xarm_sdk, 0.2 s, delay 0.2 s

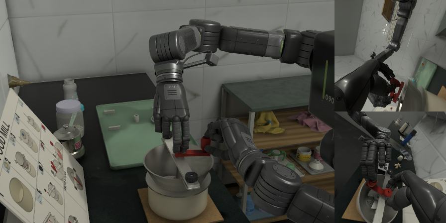R 522 20 173, 0 -1 -100, 18 98 -1, 23, tips 11 27 124, 25 65 126, 6 64 125, -10 43 56, -22 42 51. L 453 45 180, 44 -79 -43, 38 60 -71, 14, tips 15 -32 125, 24 -62 125, 7 -62 125, -10 -40 65, -21 -39 59. Base. Camera 739 738 589, -23 -88 -41, -97 26 -1
right.set_servo_cartesian([522.2, 19.8, 172.9, -179.6, 0.0, 169.4])
right.set_gripper_position(200)
right.move_thumb(11.3, 27.2, 124.1)
right.move_index(24.6, 65.3, 125.6)
right.move_middle(6.3, 64.3, 124.9)
right.move_ring(-10.1, 42.6, 56.0)
right.move_little(-21.7, 41.5, 51.3)
left.set_servo_cartesian([453.0, 44.8, 179.7, -121.3, 33.9, -169.6])
left.set_gripper_position(127)
left.move_thumb(15.2, -32.4, 124.6)
left.move_index(23.9, -61.6, 125.1)
left.move_middle(6.7, -61.9, 125.4)
left.move_ring(-9.5, -40.3, 65.4)
left.move_little(-21.4, -39.2, 59.1)
base.move(0.0, 0.0, 0.0)

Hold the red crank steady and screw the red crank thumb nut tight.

right.set_servo_cartesian([522.2, 19.8, 172.4, -179.5, -0.1, 206.4])
right.set_gripper_position(297)
right.move_thumb(14.1, 22.2, 124.1)
right.move_index(24.1, 70.9, 125.6)
right.move_middle(6.3, 70.9, 124.9)
right.move_ring(-10.0, 39.9, 62.4)
right.move_little(-21.7, 39.3, 56.8)
left.set_servo_cartesian([453.0, 44.3, 177.9, -121.4, 33.9, -169.9])
left.set_gripper_position(111)
left.move_thumb(15.3, -32.5, 124.5)
left.move_index(23.8, -61.4, 125.1)
left.move_middle(7.1, -59.0, 124.5)
left.move_ring(-9.6, -40.3, 65.5)
left.move_little(-21.2, -39.6, 59.9)
